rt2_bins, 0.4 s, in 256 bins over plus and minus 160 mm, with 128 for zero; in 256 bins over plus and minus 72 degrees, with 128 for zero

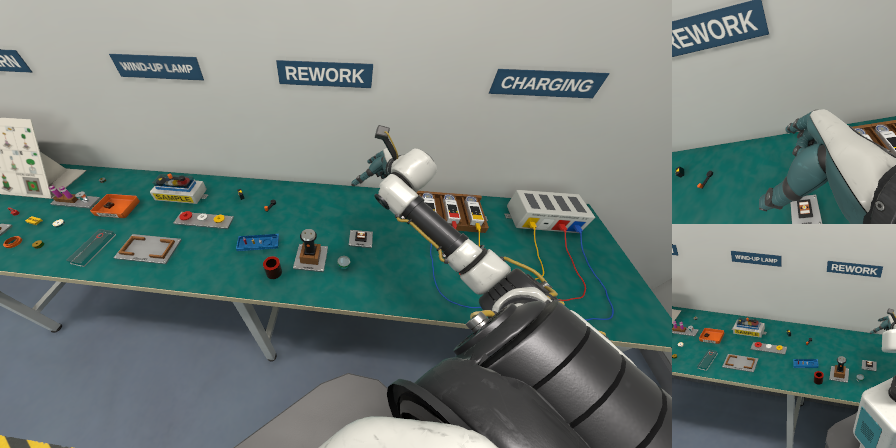R 546 -469 282, 64 35 -68, 48 -88 0, 69, tips 15 -12 123, 15 101 125, 6 43 74, -10 41 66, -22 39 60. Base. Head -34 47. Camera 57 -50 758, 56 -37 -74, -55 -83 0

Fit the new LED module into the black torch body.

0 128 126 111 128 128 133 133 128 143 126 127 116 129 128 128 128 128 128 128 128 128 128 128 128 128 128 128
